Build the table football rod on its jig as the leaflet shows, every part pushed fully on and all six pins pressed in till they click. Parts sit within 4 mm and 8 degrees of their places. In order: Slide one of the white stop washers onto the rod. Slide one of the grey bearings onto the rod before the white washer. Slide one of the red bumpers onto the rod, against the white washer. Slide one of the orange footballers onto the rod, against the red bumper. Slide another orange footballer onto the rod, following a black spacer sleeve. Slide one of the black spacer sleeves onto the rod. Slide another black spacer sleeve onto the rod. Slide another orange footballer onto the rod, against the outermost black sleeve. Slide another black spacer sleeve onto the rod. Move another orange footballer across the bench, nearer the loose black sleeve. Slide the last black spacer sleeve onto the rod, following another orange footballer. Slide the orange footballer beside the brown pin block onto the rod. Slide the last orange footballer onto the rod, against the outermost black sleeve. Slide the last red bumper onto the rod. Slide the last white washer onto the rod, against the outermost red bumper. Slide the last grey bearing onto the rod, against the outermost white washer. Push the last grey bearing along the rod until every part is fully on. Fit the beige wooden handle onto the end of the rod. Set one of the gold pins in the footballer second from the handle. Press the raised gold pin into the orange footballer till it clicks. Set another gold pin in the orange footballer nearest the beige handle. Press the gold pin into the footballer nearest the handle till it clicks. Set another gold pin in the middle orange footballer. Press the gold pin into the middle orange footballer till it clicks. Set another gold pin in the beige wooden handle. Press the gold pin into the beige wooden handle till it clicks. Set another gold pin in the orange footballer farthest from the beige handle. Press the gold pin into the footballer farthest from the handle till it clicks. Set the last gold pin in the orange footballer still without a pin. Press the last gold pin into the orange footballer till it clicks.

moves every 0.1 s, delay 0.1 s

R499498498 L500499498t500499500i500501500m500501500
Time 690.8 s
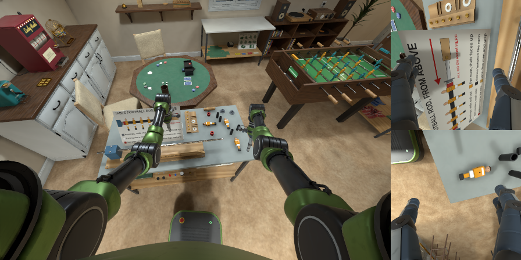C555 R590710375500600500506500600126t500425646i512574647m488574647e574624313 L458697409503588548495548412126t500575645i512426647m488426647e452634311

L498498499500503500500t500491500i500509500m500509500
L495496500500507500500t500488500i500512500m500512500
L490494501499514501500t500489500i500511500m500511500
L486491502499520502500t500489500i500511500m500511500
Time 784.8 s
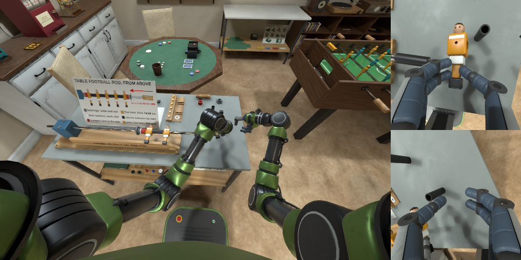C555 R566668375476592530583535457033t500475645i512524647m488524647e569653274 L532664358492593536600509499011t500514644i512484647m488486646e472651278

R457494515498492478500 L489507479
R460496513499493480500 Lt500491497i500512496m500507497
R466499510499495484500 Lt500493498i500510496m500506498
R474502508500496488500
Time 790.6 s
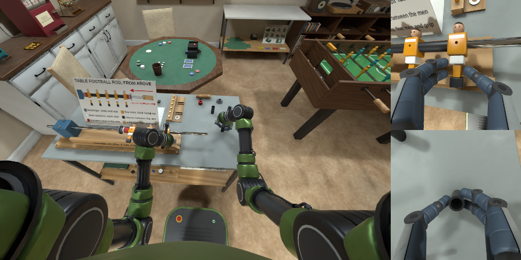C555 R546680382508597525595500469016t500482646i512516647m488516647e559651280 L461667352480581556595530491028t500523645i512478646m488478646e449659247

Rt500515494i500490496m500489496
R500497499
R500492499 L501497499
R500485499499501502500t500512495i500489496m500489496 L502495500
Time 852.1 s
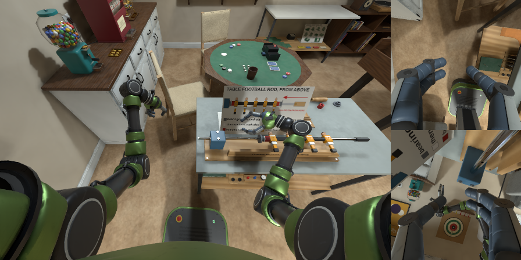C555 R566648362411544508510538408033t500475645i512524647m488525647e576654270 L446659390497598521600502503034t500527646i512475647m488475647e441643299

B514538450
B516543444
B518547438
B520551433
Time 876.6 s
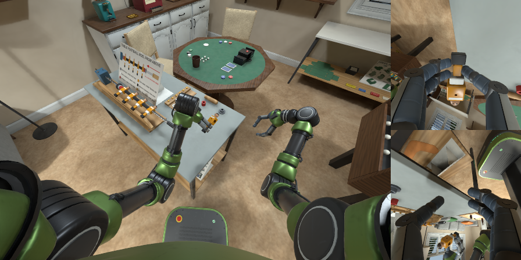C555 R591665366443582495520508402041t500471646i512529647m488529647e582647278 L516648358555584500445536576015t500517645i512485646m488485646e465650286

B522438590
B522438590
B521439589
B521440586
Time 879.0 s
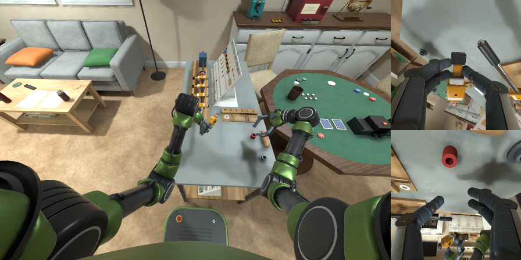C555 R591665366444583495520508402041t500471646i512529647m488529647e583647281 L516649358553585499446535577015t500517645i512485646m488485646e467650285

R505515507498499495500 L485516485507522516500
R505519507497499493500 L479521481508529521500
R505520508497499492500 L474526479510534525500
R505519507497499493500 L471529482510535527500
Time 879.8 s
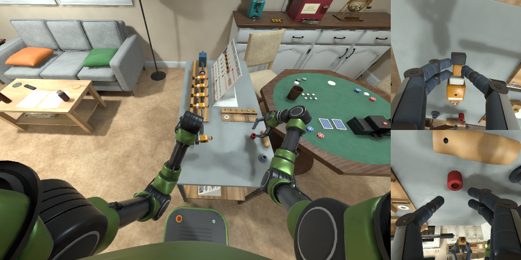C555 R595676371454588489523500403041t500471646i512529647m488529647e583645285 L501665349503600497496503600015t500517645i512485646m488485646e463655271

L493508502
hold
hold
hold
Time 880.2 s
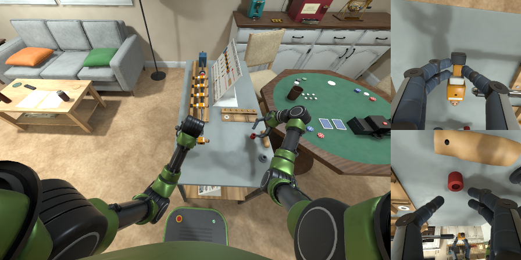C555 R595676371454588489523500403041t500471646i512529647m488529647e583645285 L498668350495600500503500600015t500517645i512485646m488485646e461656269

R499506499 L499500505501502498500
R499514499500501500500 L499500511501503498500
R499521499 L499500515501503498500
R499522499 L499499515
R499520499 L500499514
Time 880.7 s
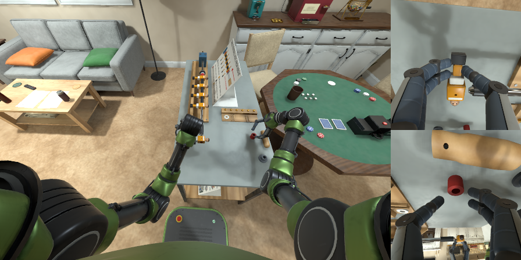C555 R595680371454588490522500403041t500471646i512529647m488529647e583645285 L498668353497600501505499600015t500517645i512485646m488485646e461656270

R499515499 L500499515
R499509499 L500499520
L500499526
L501499538
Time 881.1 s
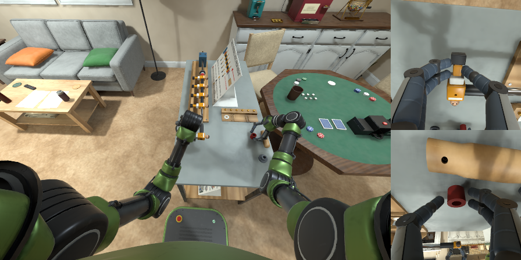C555 R595686371454588489522500403041t500471646i512529647m488529647e582646284 L498668359497600501506499600015t500517645i512485646m488485646e463654274

L501499548
L501499558
L502499563
L502499566
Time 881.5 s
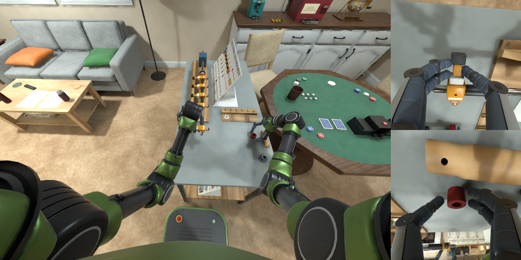C555 R595687371454588490522500402041t500471646i512529647m488529647e582646284 L499668374497600501506499600015t500517645i512485646m488485646e466650285

L502499567
L502498567
L502498566
L501498557
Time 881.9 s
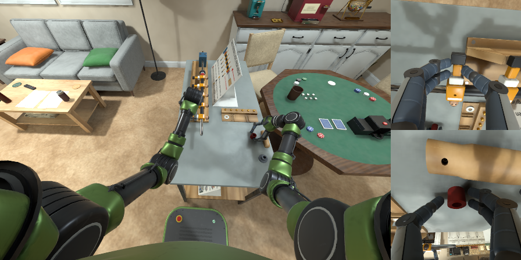C555 R595687371454588490522500402041t500471646i512529647m488529647e582646284 L500669396497600500506500600015t500517645i512485646m488484646e470639302

L501498546
L501499534
L500498526
L500499515
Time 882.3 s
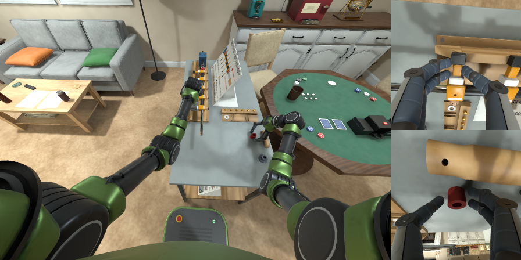C555 R595687370454588490522500402041t500471646i512529647m488529647e582646283 L500668414497600500506500600015t500517645i512485646m488484646e472626315

hold
hold
hold
hold
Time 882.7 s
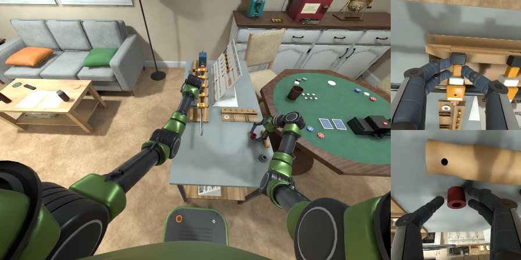C555 R595687370454588490522500402041t500471646i512529647m488529647e582646283 L500668418497600501506499600015t500517645i512485646m488484646e473623318

hold
hold
hold
R500499500
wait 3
Rt500504500i500496500m500495500 Lt500489496i500509497m500509497
Rt500505500i500495500 Lt500496499i500503499m500503499
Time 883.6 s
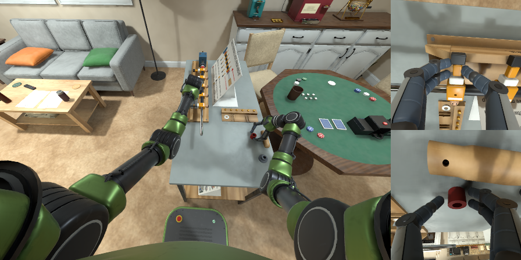C555 R595687371454588490522500402041t500471646i512529647m488529647e582646284 L500668418497600501506499600015t500517645i512485646m488484646e473623318

Rt500505500i500495500m500494500 Lt500501500i500499500m500499500
Rt500505500i500495500m500494500 Lt500502500i500498500m500498500
Rt500505500i500495500m500494500 Lt500503500i500497500m500497500
Rt500505500i500495500m500494500 Lt500504500i500496500m500496500
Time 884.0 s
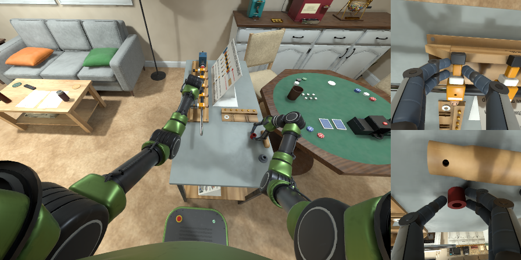C555 R595687371454588490522500402029t500476646i512523647m488522647e582646284 L500668418497600501506499600019t500519645i512483646m488482646e473623318

Rt500499500i500495500m500499500 Lt500506500i500494500m500494500
Rt500501500i500499500m500497499 Lt500505500i500494500m500495500
Rt500508497i500496498m500493497
Rt500515495i500492497m500489496 Lm500498500
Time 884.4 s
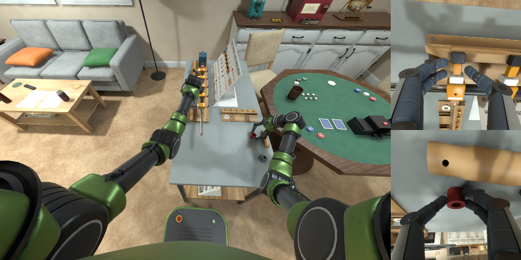C555 R595687371454588490522500402026t500477646i512519647m488521647e582646284 L500668418497600501506499600030t500524645i512477646m488477646e473623318

R499498499t500519493i500488496m500486495 L499498499t500501500
R499494499 L499496499
R498488499t500516494 L499493499
R495480498504498497500i500488496 L499490499
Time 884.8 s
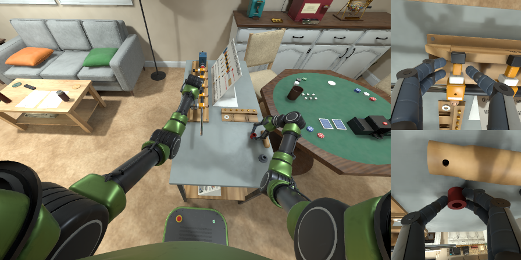C555 R595686371454588490522500402023t500480645i512519646m488520647e582646284 L500668418497600501506499600034t500526646i512475646m488475647e473623318

R489474496508496494500 L498486499
R475473492517491489500 L492481497503499499500
R461474488525487484500 L485478495506497498500
R448480484531484481500 L475481492508496497500
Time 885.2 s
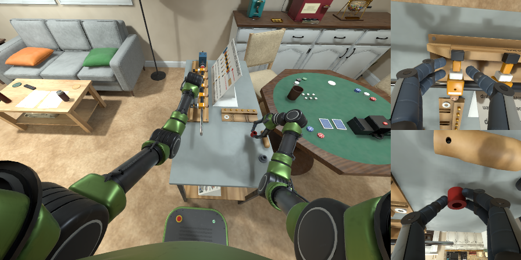C555 R592679370460591495526507404023t500480645i512519646m488520647e579648280 L500664418497600502506498600034t500526646i512475646m488475647e472623318

R441484481532483480500 L468486490509495497500
R436490480532483480500 L465493490509495497500
R434493479531483480500 L467498490508496498500
R432495478531483480500 L472500492507497498500
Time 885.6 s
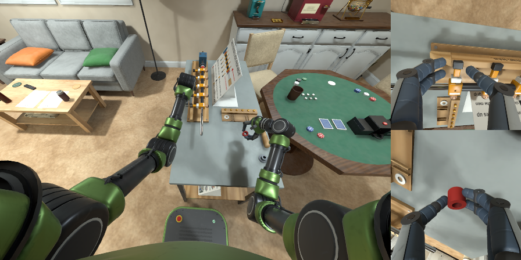C555 R575673365480595524548531418023t500480645i512519646m488520647e566657262 L491659416501599512500488599034t500526646i512475646m488475647e468631312

R430496477531483480500 L479501494505498499500
R428496475532482480500 L487500496503498499500
R427497475532481480500
R427498475532481479500
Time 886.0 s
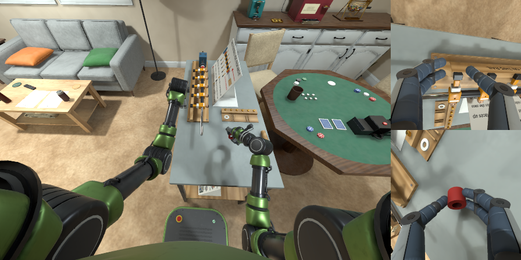C555 R552672359494584554571542444023t500480645i512519646m488520647e559659237 L483659414502598519497481598034t500526646i512475646m488475647e464637307

R427499478531481480500
R429500481530482481500
R434500486527483483500
R445501491522487486500
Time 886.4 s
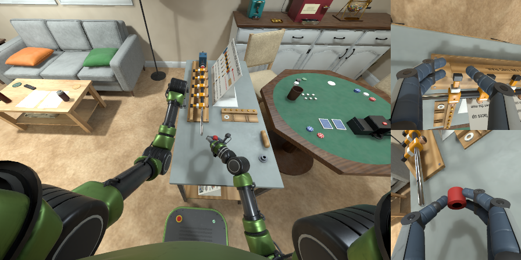C555 R527671352497560580590537476023t500480645i512519646m488520647e564656220 L483659414502598519496481598034t500526646i512475646m488475647e463637307

R458501495517490489500
R474500498510494493500
R487499499505497497500
hold
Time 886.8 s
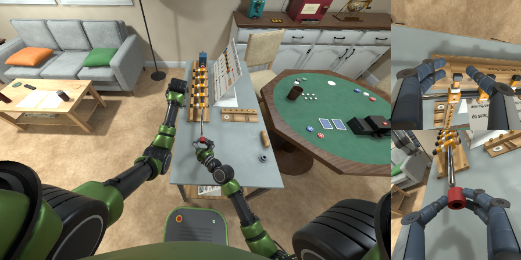C555 R512670350493541591596526495023t500480645i512519646m488520647e570656220 L483659414502598519496481598034t500526646i512475646m488475647e463637307

R499500499
hold
hold
hold
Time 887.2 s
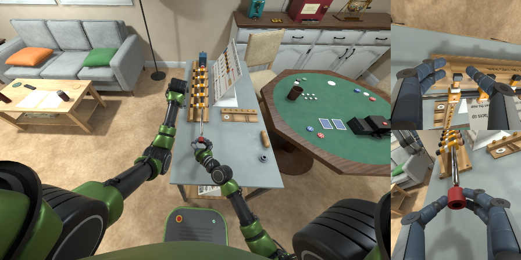C555 R511670350493540591597526496023t500480645i512519646m488520647e570656221 L483659414502598519496481598034t500526646i512475646m488475647e463637307

hold
hold
R500500499
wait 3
R501498505499500500500
R501498511
R501497515499500500500
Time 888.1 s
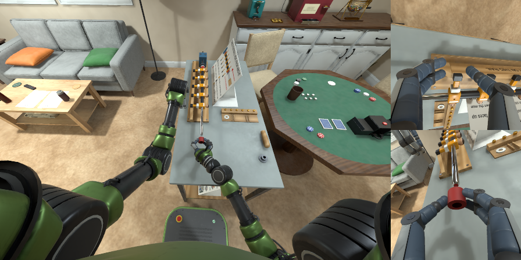C555 R511671350493541591597526496023t500480645i512519646m488520647e569656221 L483659414502598519496481598034t500526646i512475646m488475647e463637307

R501499515
R501499514
R501500515
R500499519
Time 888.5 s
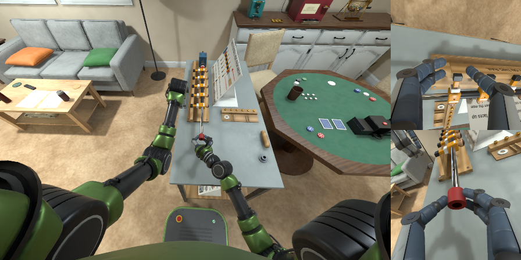C555 R511670355493542591597526496023t500480645i512519646m488520647e567657225 L483659414502598519496481598034t500526646i512475646m488475647e463637307

R500499524
R501499522
R501499517
R500499509
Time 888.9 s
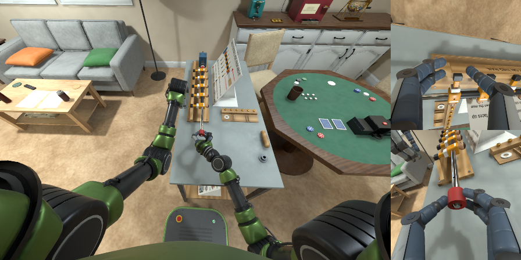C555 R511670363493542591597526496023t500480645i512519646m488520647e563658231 L483659414502598519496481598034t500526646i512475646m488475647e463637307

hold
hold
hold
Rt500512496i500490497m500489497 Lt500503500i500497500m500497500
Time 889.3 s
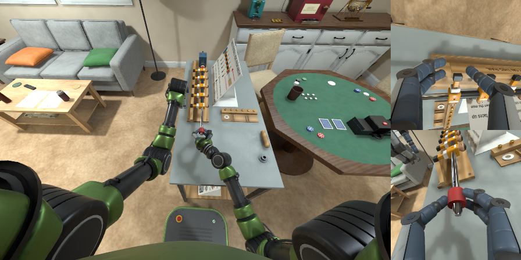C555 R511670365493542591597526496023t500480645i512519646m488520647e563659233 L483659414502598519496481598034t500526646i512475646m488475647e463637307

Rt500504499i500497499m500496499
Rt500499500i500501500m500501500
Rt500498500i500502500m500502500
Rt500497500i500503500m500503500
Rt500496500i500504500m500504500
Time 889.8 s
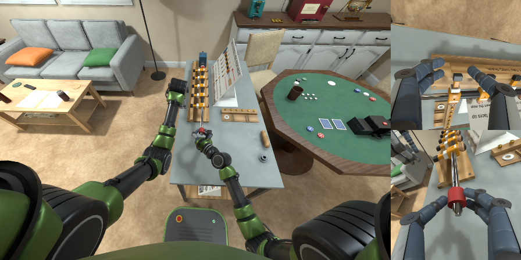C555 R511670365493542591597526496027t500477645i512521647m488523647e563659233 L483659414502598519496481598040t500529646i512472646m488472647e463637307

Rt500496500i500505500
hold
Ri500502500m500501499
hold
hold
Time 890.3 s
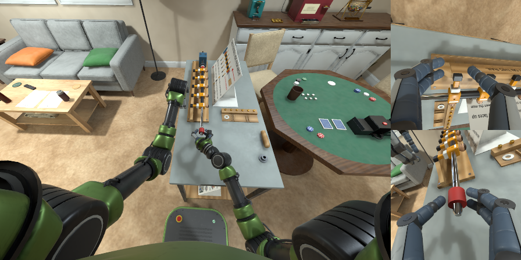C555 R511670365493542591597526496036t500473645i512526647m488526646e563659233 L483659414502598519496481598040t500529646i512472646m488472647e463637307

R500499495
R500498490
R500498483
R500496480
R501494476499500500500
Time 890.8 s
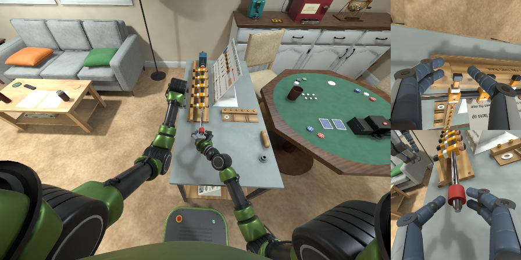C555 R511670363493542591597526496036t500473645i512526647m488526646e563658231 L483659414502598519496481598040t500529646i512472646m488472647e463637307

R504490477499500501500
R512483485496500503500
R521476498495500504500
R526476515493501504500
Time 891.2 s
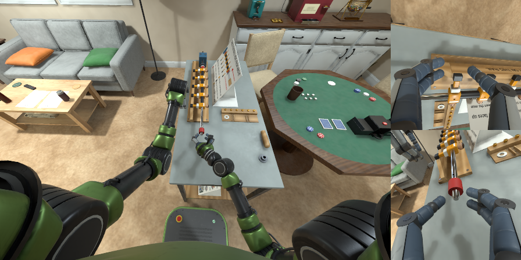C555 R513667356492543590596527495036t500473645i512526647m488526646e566657225 L483659414502598519496481598040t500529646i512472646m488472647e463637307

R527482529491502503500 L501499498
R526494543489502501500 L505499494500501500500
R526503554486502500500 L510499487500502500500
R527512562483502499500 L519498476500503500500
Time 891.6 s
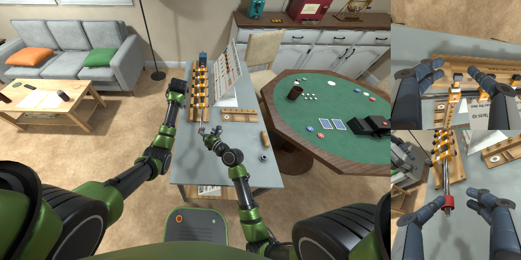C555 R521661364491551585595530491036t500473645i512526647m488526646e561659233 L483659413502598519497481598040t500529646i512472646m488472647e464637307

R528517565480502499500 L527496465500504500500
R529520564477501499500 L536495454500506499500
R529520561474500500500 L541494445499507499500
R529518555471499500500 L543495438498508499500
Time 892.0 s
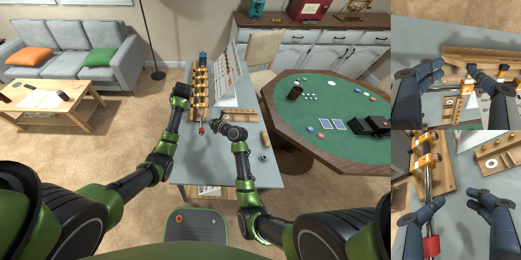C555 R531667385493569572595526484036t500473645i512526647m488526646e558658259 L492658403503598519501481598040t500529646i512472646m488472647e466642300

R529516550469499500500 L542495435497508500500
R529514544467499500500 L538497432497509500500
R529511539466500500500 L533498430497509500500
R528508531468500500500 L527502431496509500500
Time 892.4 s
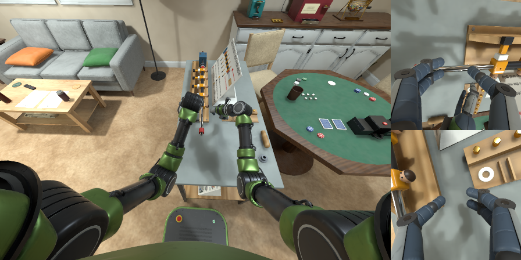C555 R540674402493589544595519477036t500473645i512526647m488526646e560646289 L506657382505598517510482598040t500529646i512472646m488472647e468648288

R525506524470501500500 L522504436496508501500
R520504516477501499500 L517505446496506501500
R514501509484501499500 L512504459498505500500
R507500503491500499500 L507502475498503500500
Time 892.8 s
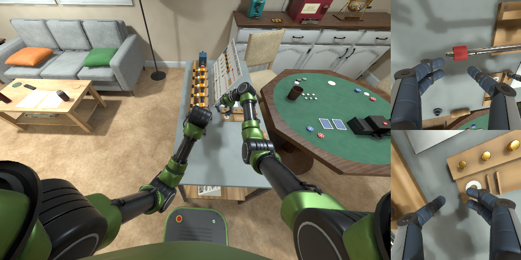C555 R549677412493599510595510471036t500473645i512526647m488526646e564625314 L514658361506599513519486597040t500529646i512472646m488472647e468653276

hold
hold
L499500499
L499500499
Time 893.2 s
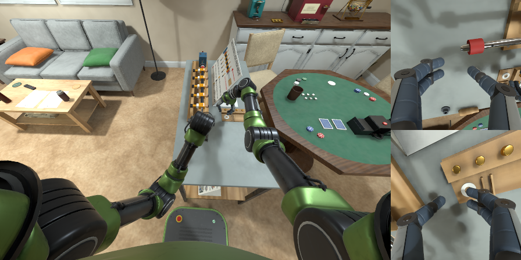C555 R551678412494600502595507470036t500473645i512526647m488526646e565617320 L516658355506599512522487597040t500529646i512472646m488472647e467654273

hold
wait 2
R499499498
hold
hold
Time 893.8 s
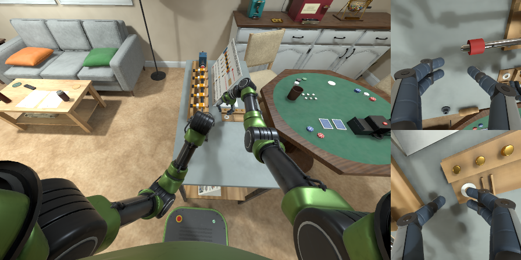C555 R551678412494600502595507470036t500473645i512526647m488526646e565617320 L516659355506599511522488597040t500529646i512472646m488472647e467654273

R499498498
hold
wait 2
R500505498
R500512497500501500500
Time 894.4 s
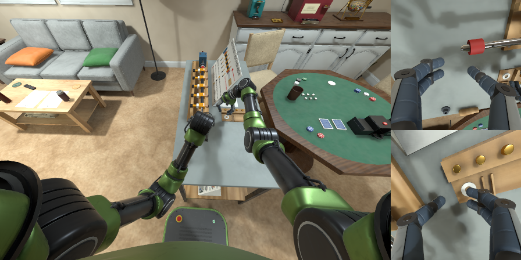C555 R551678412494600502595507470036t500473645i512526647m488526646e565618319 L516659355506599511522488597040t500529646i512472646m488472647e467654273

R500517497
R499517497
R499513498
R499510498
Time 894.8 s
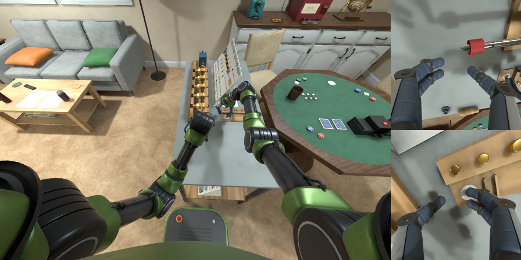C555 R551683412494600502595507470036t500473645i512526647m488526646e565618319 L516659355506599511522488597040t500529646i512472646m488472647e467654273

R497506498
R495502497
R491500495
R488500493
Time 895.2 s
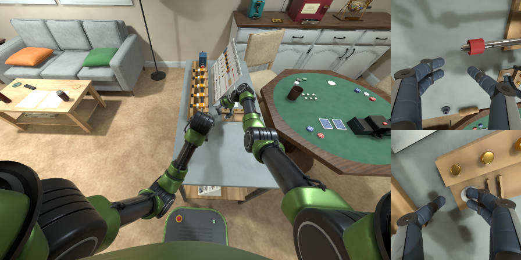C555 R550685412494600502595507470036t500473645i512526647m488526646e565618319 L516659355506599511522488597040t500529646i512472646m488472647e467654273

R486500493
R486500494
R490500495
hold
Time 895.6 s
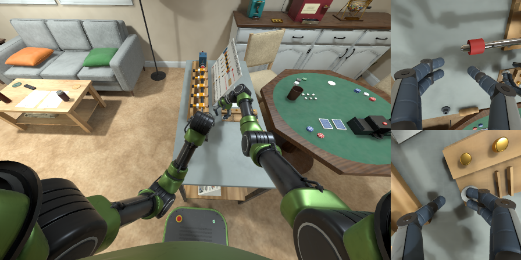C555 R546685410494600502595507470036t500473645i512526646m488526646e563621317 L516659355506599511522488597040t500529646i512472646m488472647e467654273

hold
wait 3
R500497499
R501495499
R505495497499500496500
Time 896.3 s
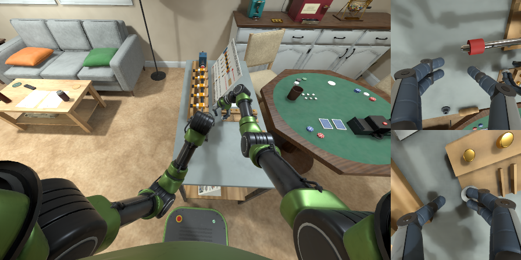C555 R545685410494600502595507470036t500473645i512526647m488526646e562622317 L516659355506599511522488597040t500529646i512472646m488472647e467654273

R511498496497500492500
R514501494496500488500
R515503494496500487500
R510507495
